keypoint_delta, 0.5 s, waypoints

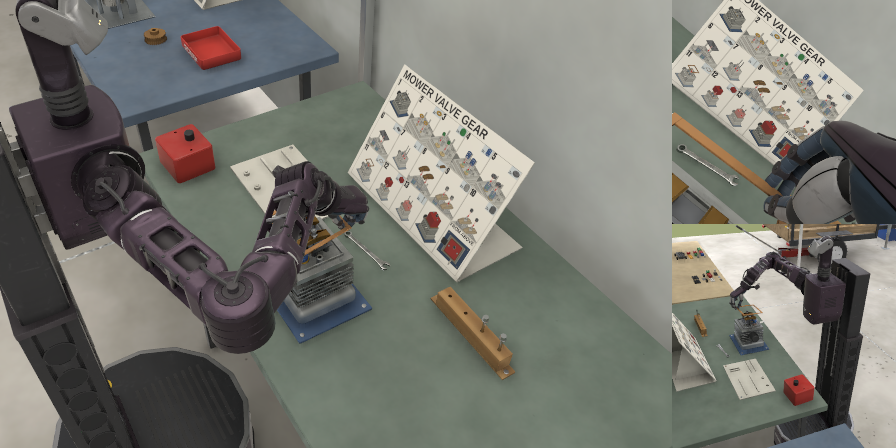R 25 865 884, 2 99 12, 83 -9 55, 3, tips 12 30 104, 20 46 106, 6 47 105, -9 36 47, -18 35 43. Base. Camera 1080, 1 70 71, 100 -1 0

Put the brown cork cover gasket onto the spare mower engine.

R502538497511500508503499503t502509497i498496498m499495498r500500500l501499501 B500500500
